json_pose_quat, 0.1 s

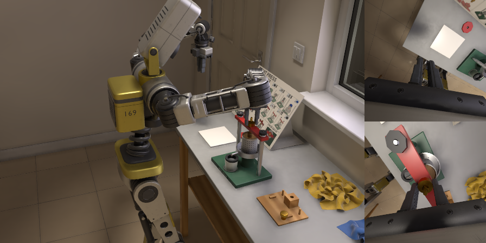R 441 -82 234, 0 0 -100, 98 -19 0, 31. L 370 335 322, 0 0 -100, 33 -94 0, 12. Base. Camera -305 -1435 1074, 27 83 -48, 95 -31 -1
{"right": {"position": [0.441, -0.082, 0.234], "rotation": [0.002, 0.770, 0.638, 0.001], "gripper": 0.031}, "left": {"position": [0.370, 0.335, 0.322], "rotation": [0.000, 0.986, 0.169, -0.001], "gripper": 0.012}, "base": [0.000, 0.000, 0.000]}

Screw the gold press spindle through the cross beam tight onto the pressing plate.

{"right": {"position": [0.440, -0.082, 0.234], "rotation": [0.002, 0.894, 0.449, 0.000], "gripper": 0.000}}
